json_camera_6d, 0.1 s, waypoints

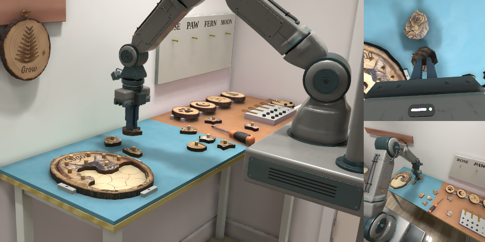R -158 13 1491, -6 95 30, 65 -19 73, 9. Base. Camera 1331, 6 -95 -30
{"arm": {"position": [-0.158, 0.013, 1.491], "rotation": [-0.754, -0.243, 0.611, 0.654, -0.192, 0.731], "gripper": 0.009}, "base": [0.000, 0.000, 0.000]}

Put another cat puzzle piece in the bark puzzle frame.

{"arm": {"position": [-0.194, 0.040, 1.401], "rotation": [-0.879, -0.197, 0.435, 0.474, -0.242, 0.847], "gripper": 0.000}, "base": [0.000, 0.000, 0.000]}
